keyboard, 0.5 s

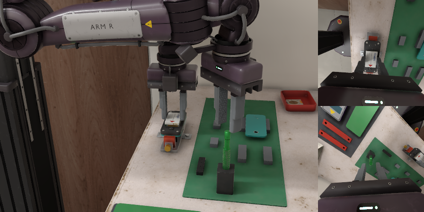R 113 346 664, 0 100 0, -51 0 86, 30. L 19 438 886, 0 100 0, 98 0 -20, 33. Base. Camera 496, -2 42 91, 100 4 0

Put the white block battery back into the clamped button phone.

L> f9 w1 x8
